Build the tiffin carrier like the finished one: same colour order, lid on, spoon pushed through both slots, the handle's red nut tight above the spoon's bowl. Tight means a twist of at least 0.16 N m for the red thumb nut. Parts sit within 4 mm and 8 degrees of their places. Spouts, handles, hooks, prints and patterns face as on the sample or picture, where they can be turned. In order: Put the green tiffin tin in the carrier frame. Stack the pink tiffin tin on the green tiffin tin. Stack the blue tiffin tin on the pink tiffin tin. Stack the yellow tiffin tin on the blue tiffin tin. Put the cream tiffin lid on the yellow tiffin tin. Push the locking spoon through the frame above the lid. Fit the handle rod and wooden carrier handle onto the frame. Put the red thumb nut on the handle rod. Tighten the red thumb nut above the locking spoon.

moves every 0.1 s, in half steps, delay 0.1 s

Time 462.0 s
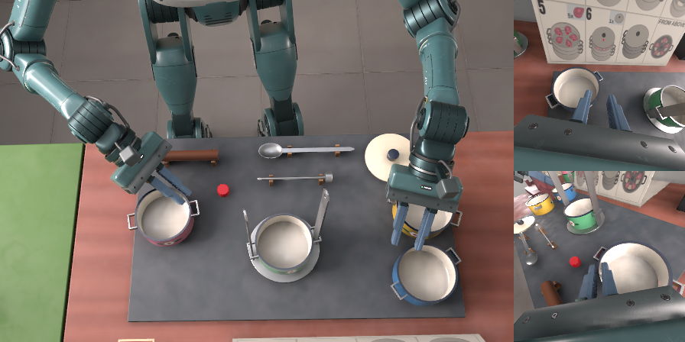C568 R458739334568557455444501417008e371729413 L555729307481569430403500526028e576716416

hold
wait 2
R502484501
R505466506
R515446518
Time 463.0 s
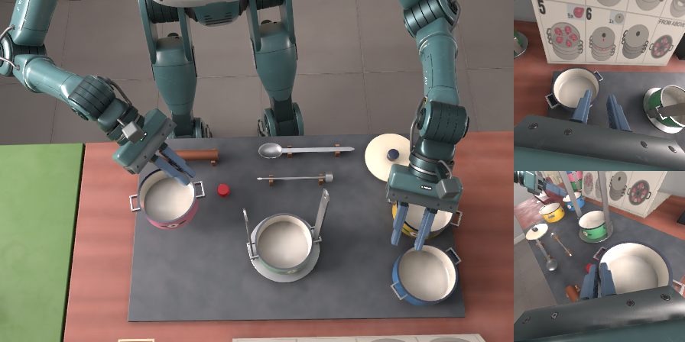C568 R463725340568558455444501417007e373728408 L555729307481569430403500526028e576716416

R558424514
R567418506499498502500
R569418500499498502500
R566420493499498502500
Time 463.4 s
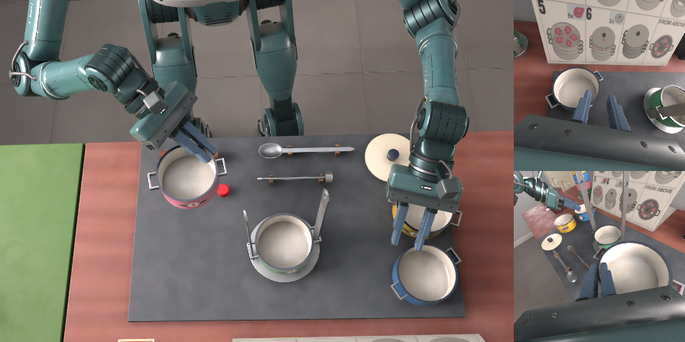C568 R475710344568558455445500417007e385727395 L555729307481569430403500526028e576716416

R564424489499498502500
R558432487499498502500e576458441
R551442487499498502500e567460454
R552438485e564452457
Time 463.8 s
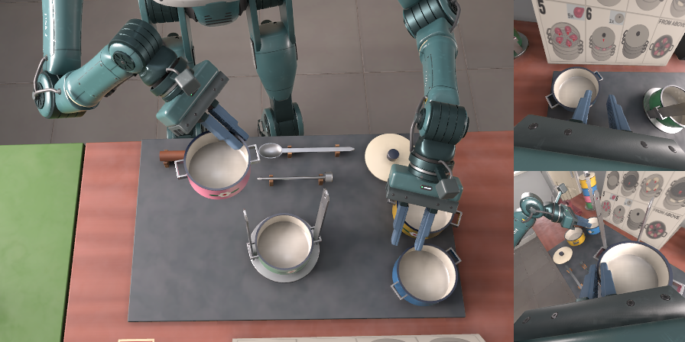C568 R488694342567559455446498416007e403718379 L555729307481569430403500526028e576716416

R560430481499500502500e570440456
R567426474
R568426470499498502500
R560434459499498502500
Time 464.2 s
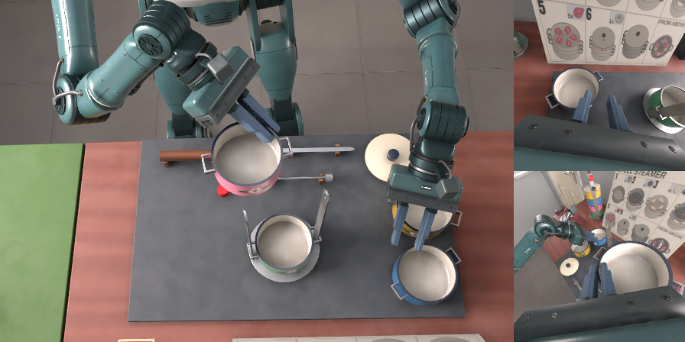C568 R501680338566560456446497416007e417706370 L555729307481569430403500526028e576715416

R550448450
R535474439499500502500
R521496439497500500500
R509516453
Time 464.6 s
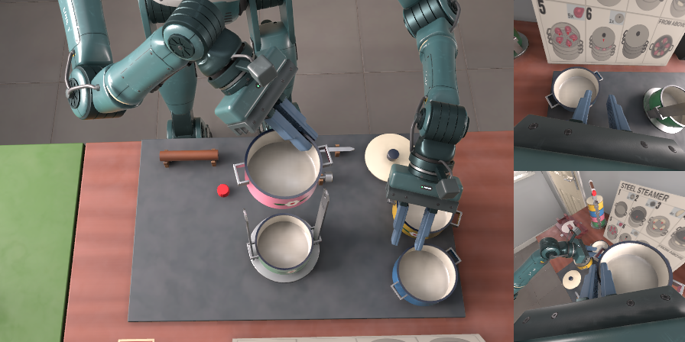C568 R512669328566562456447496415007e428692365 L555729307481569430403500526028e576715416

R504524471e502512504
R499518487e502512504
hold
hold
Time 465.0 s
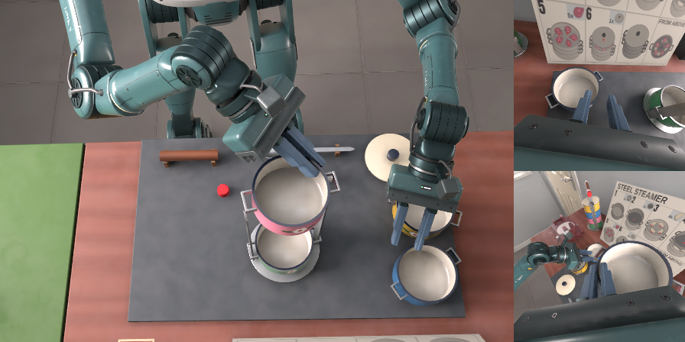C568 R514673321566561456447496415007e428693365 L555729307481569430403500526028e576715416

hold
hold
R497512500502500501500
R497526500 L500502497
R497532500 L498514489
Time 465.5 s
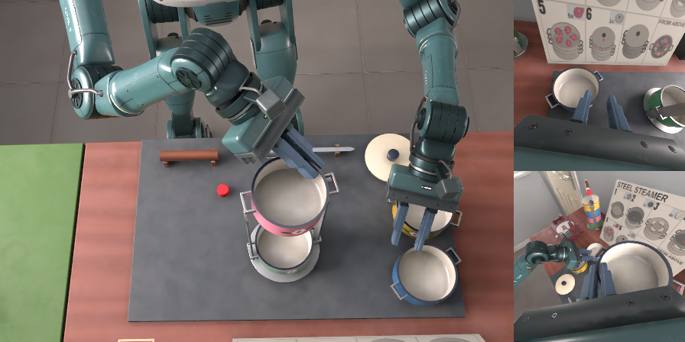C568 R513674321565562456447496415007e428694365 L555729307481569430403500526028e576715416

R498528499 L493530478
R500526500 L491544467
R500522500 L489550460501500498500
R496516499 L490544466
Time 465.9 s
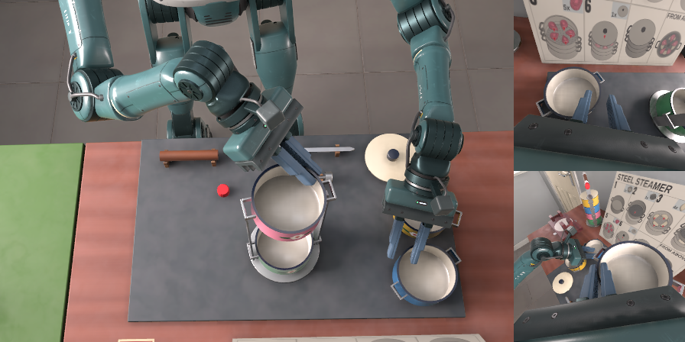C568 R513681321565562456447496415007e426698367 L553737302481569430403500526028e573716413

R491508499 L493528475498500499472
R494510498500500493500 L498514489
R498520499502500487500
R500538500502500490500
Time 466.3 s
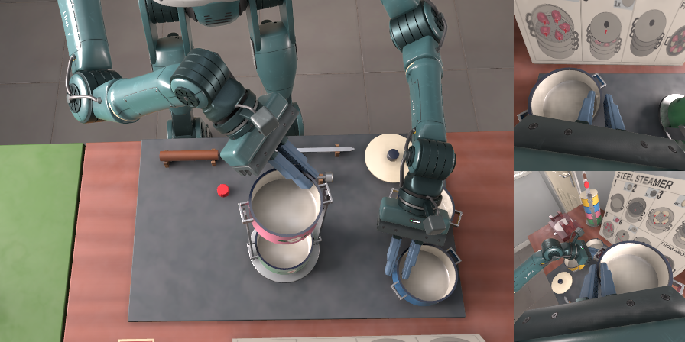C568 R512684321568560457447499415007e424701368 L552742297482569430404501526013e568717409

R502552501
R502570501e490544525
R500584500e488550531
R500594500
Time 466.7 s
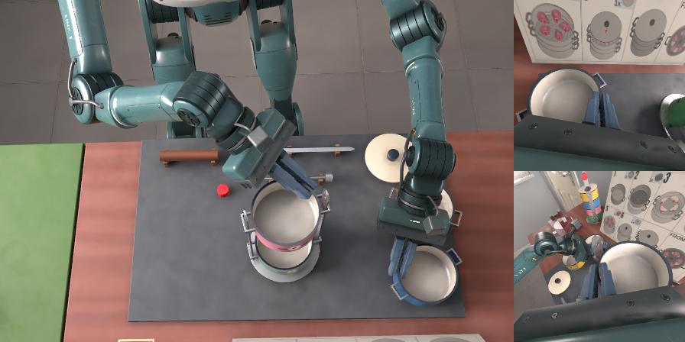C568 R513696321570558457447501415007e422709372 L552742297482569430403501526006e568717409

R499596502 L500496500
R499592502 L497482500
R499584502 L494464501
R500564500 L487444505501502498500
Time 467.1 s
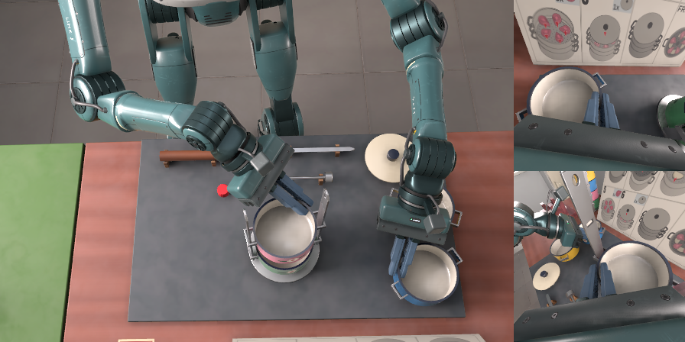C568 R513717321570558457447501415007e418719379 L552740297481569430403501526006e569716409

R500546500 L478426507501504498500
R500530500 L471412509501506498500
R499522502 L465408512501508498500e500476476
R499512502 L461406514501508498500
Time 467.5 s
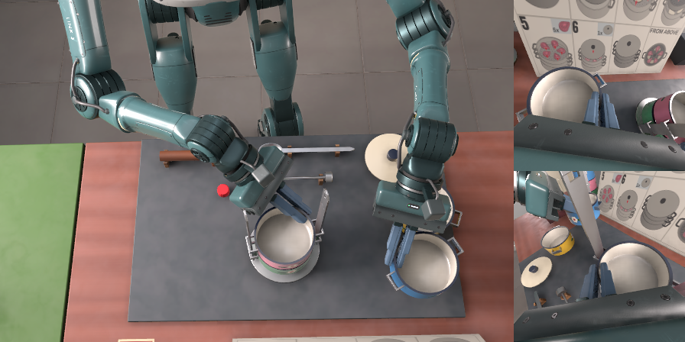C568 R513726320570558457447501415007e416723383 L547723299480570431404502529006e570712406

R500506500500500500521 L459404513501510498500
L458402512501510498500
L458404512501510498500
L455402515501510498500
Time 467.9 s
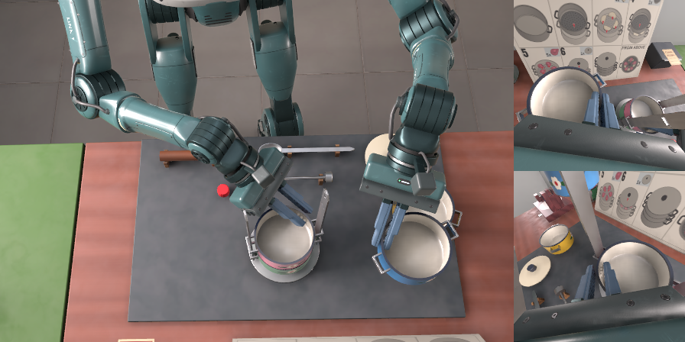C568 R513727320570558458447501415021e416724383 L538703301476570433407502535006e570705400

L455402515501508498500
L451410514501508498500e475454463
R497498500 L445412515500510497500e470452462
R492486504 L437416519500510497500e469450464
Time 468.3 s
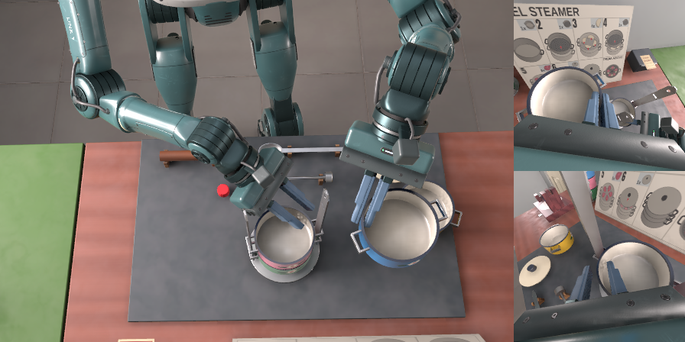C568 R513727320570558457447501415028e416724383 L527682304473571435409503542006e566694392

R486470510 L432424520501508498500e465452466
R475448522502496501500 L422444524501508498500
R467440533502490501524 L417466524500508497500
R464456551500482503500 L422492524498508499500
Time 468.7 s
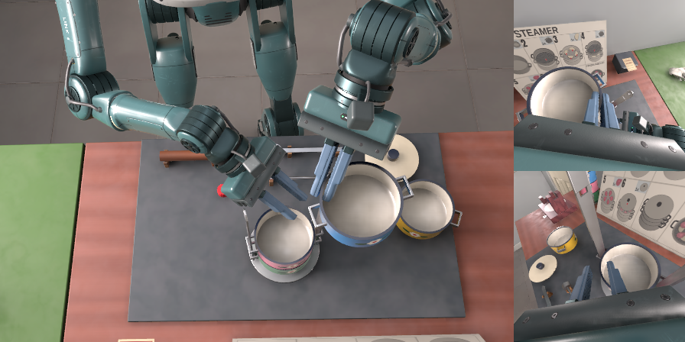C568 R509719324570558459449502414028e414723382 L512668309470572437412505547006e559684384

R466484566500474503500 L429512521500508500500
R470510574502470504500e456514521 L432526520
R473526576502468504500 L432532520501504498500
R475542578500466503500 L450532516501504498500
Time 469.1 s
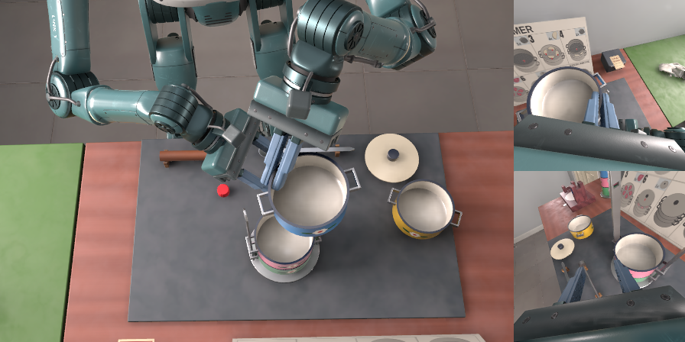C568 R501717338575560473466501406052e404723383 L496671314468572439414505551006e552685382

R475554578502464504500 L470528508
R477560572502466504500 L489516502e492516501
R478558565499468504500
R481546551500476503500 L502500501
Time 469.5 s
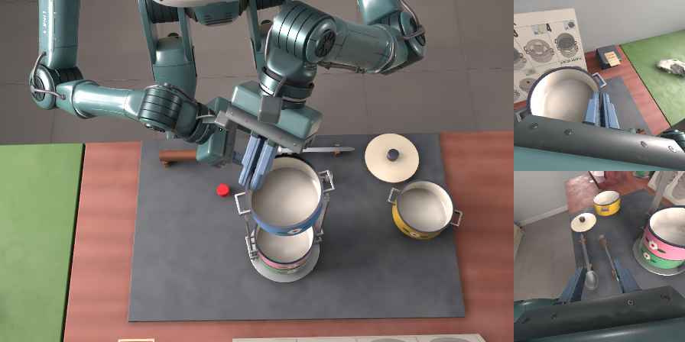C568 R496729354578562493490501400052e394727390 L490676315467572439415505552006e549689382

R489532534502486501500
R494516515 L500500500
hold
R500500500
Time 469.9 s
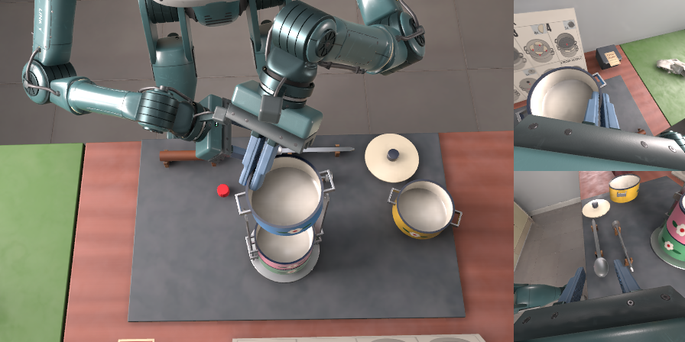C568 R494735360578563500500501400052e390728394 L490676315467572440415505552006e549689382

hold
L500502500
L500512500
L501524498499498502500
L501530498
L500530500500500500500
